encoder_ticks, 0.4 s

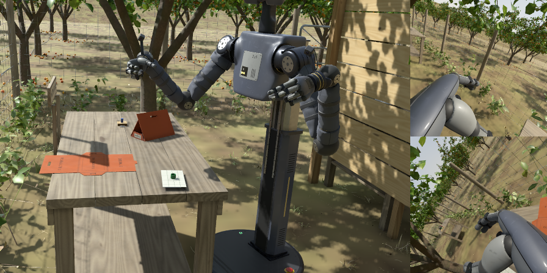R joints 27 21 2 109 -100 69 -119, 551 -121 388, -7 100 -3, 98 7 -17, 65, tips 15 6 124, 24 85 125, 6 88 125, -10 40 66, -21 39 60. L joints -10 26 68 141 68 -81 52, 368 434 380, 72 -49 -49, -64 -73 -22, 96, tips 15 12 123, 24 -105 124, 6 -106 125, -10 -40 66, -21 -39 60. Torso joints 756. Base. Camera 1237 1400 616, -52 -80 -29, -85 53 7
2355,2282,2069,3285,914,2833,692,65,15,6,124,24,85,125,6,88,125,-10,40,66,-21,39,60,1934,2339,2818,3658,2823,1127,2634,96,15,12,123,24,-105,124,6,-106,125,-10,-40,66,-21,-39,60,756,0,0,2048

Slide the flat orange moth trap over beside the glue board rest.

2285,2237,2189,3224,1153,2868,818,40,15,16,124,24,72,125,6,76,125,-10,40,66,-22,39,61,1918,2278,2643,3674,2750,1236,2441,96,15,12,123,24,-106,124,5,-106,125,-10,-40,67,-21,-39,61,756,0,0,2048
